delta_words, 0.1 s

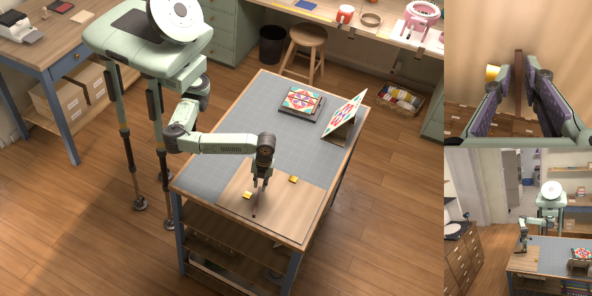R 184 1385 1023, 0 100 0, 97 0 -23, 21. Base. Camera 1455, 2 75 66, 100 -2 0

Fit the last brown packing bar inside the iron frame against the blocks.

R down 15
